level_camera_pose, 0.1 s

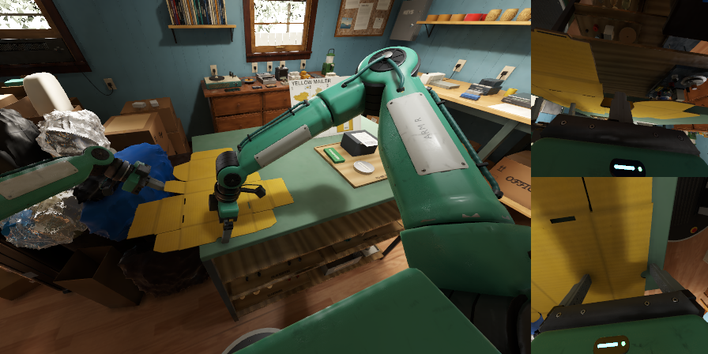R -134 472 320, -24 97 -7, 31 1 -95, 110. L -371 469 468, 66 73 18, -26 0 96, 0. Base. Head -20 41. Camera 488, 0 66 75, 100 0 0
R467618330476597493531501405110 L407617367566573518474500596000 B500500500 E500500

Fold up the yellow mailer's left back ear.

R466620330477597489532497405110 L412611369566573518474501596000
